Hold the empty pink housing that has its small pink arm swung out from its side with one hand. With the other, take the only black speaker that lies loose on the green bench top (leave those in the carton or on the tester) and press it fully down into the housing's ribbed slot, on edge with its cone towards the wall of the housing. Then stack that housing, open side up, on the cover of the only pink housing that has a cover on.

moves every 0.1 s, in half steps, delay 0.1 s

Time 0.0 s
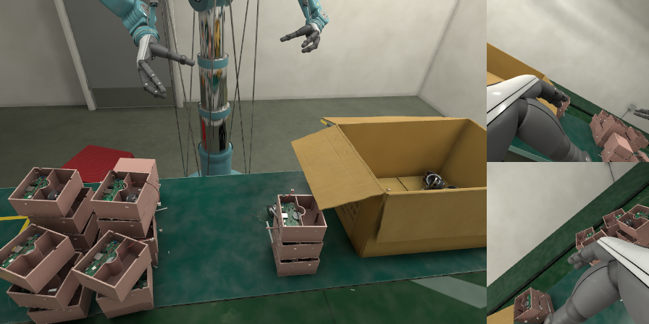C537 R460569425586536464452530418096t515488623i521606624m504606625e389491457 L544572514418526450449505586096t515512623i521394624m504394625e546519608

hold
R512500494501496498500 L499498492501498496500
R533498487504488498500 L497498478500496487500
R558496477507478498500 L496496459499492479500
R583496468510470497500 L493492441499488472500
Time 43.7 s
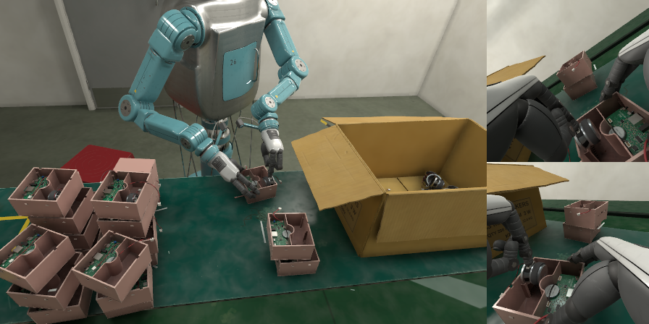C537 R508655426568570520531497405096t516489623i522604625m504602626e409624483 L525648429501592461465537586000t521455580i517452624m506457574e550606534

L497522500
L500526500i500501500
L500528500
L497524500
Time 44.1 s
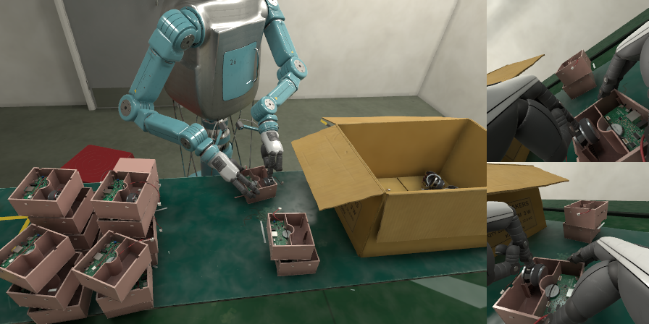C537 R508655426569570520531497405096t516489623i522605625m504602626e409624483 L525650429501592461465537586000t521455580i517452624m506457574e549607534

L497524500
L497526500
L497528500
L498528499
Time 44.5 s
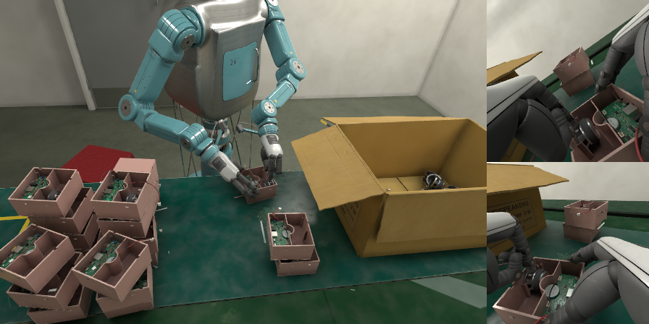C537 R508655426568570520531497405096t516489623i522605625m504602626e409624483 L525653429501592460465537586000t521455580i517452625m506457574e548608534

L500530500
L499534502504500501500
L499536502i500499500
L499538502
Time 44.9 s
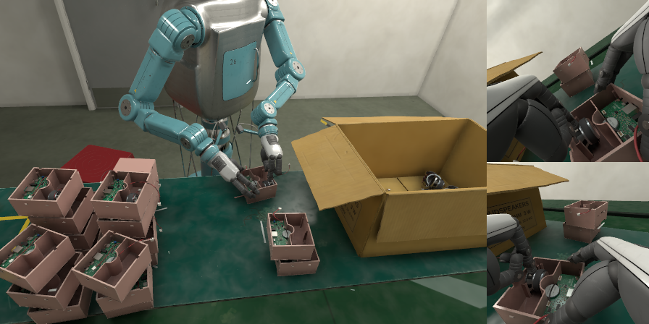C537 R508655426568570520531497405096t515489624i522605625m504603626e409624483 L525653429501591460465538586000t521455580i517452625m506457574e547608534

Rt497524504m501488501 Li500501500
L500540500i500501500
Li500498501
Li500501500
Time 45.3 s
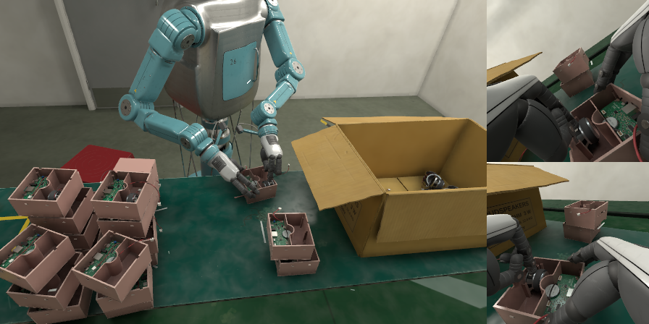C537 R508655426568570520531497405096t515490624i522605625m504603626e409624483 L525653428501591459466538586000t521455580i517452625m506457574e547608534

hold
hold
hold
hold
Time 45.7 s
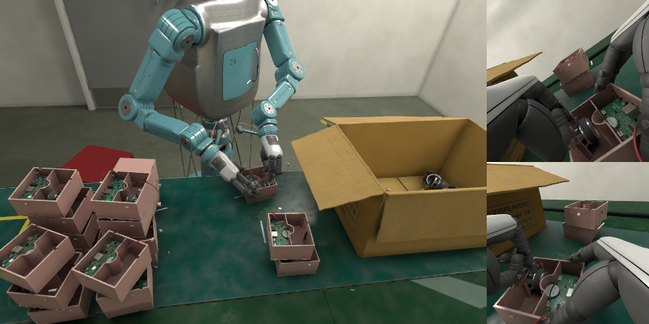C537 R508655426568570520531497405096t516490624i522605625m504603626e409624483 L525653428501591459466538586000t521455580i517452625m506457574e547608534

hold
L499526502
L499510502
L500486500
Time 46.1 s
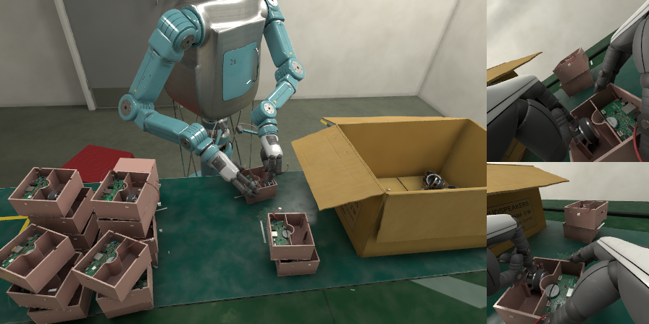C537 R508655426569570520531497405096t516489624i522605625m504603626e409625483 L525653429501592460465538586000t521455580i517451625m506457574e548608534

R498502499 L499460502i501503499
R492488494 L497436508e525478497
R483468486 L499428514i500501500e533474500
R470440477498502499500 L498440516i499499500e532470497
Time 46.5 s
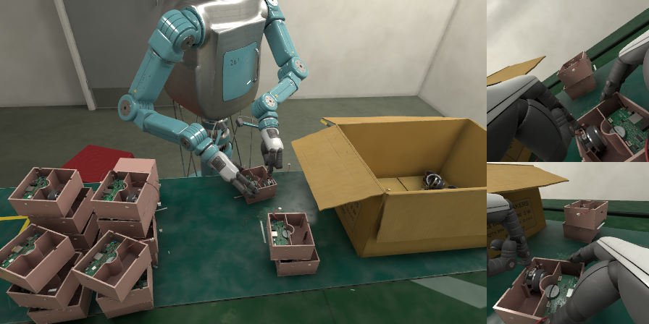C537 R507653425568570521531498405096t513489623i523604625m504602626e407623481 L525643430501592461465536586000t521455580i518453624m506457574e553604534

R457424471498506499500t502524504i497486503 L499456514e528470497
R445422470500510500500t503523504i497490502m502486500 L498476509e518480496
R440426473501512498500t503524503i499493501m501486500
R434432474500512500500t502523502i500496500m500485500 Li500498501
